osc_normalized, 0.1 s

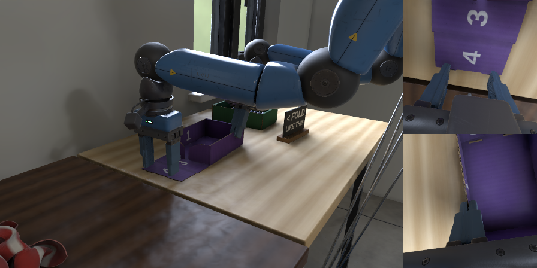R 439 -16 767, 6 47 -88, 99 -12 0, 1. L 527 217 748, -1 -8 -100, -99 16 0, 60. Base. Camera 155 820 1061, 39 -86 -32, -90 -43 3

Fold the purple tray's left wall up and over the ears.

[0.000, 0.000, 0.000, 0.000, 0.000, 0.000, 1.00, 0.007, 0.020, -0.028, 0.011, -0.001, -0.011, -0.28, 0.000, 0.000, 0.000]
